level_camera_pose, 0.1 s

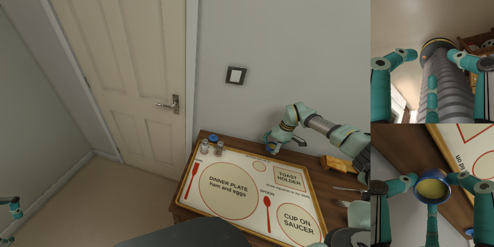R 462 580 500, 4 99 10, -99 5 -10, 52, tips 0 -34 146, 30 17 146, -30 17 146. L -480 462 107, 0 100 0, 9 0 100, 53, tips 0 35 146, 30 -18 147, -30 -17 146. Base. Head -15 40. Camera 652, 0 65 76, 100 0 0
R616645375504599510401505490052t500500500i500500500m500500500 L380615277500600500509500600053t500500500i500500500m500500500 B500500500 E500500

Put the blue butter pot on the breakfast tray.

R604645364503599510401504490037t500511497i486492495m514492495 L380615277500600500509500600054m500499500
